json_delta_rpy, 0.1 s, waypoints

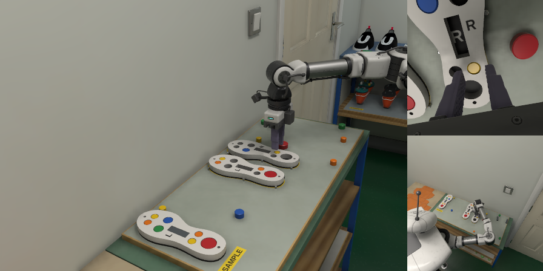R 689 111 70, 0 0 -100, 42 -91 0, 27. Base. Camera -96 833 623, 78 -45 -44, -53 -85 -5

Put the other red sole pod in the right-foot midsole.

{"arm": {"position": {"x": 20.2, "y": -24.3, "z": 10.0}, "rotation": {"roll": 0.0, "pitch": 0.0, "yaw": -0.1}, "grip": 0.48}, "base": {"forward": 0.4, "left": -0.2, "turn_left": 0.0}}
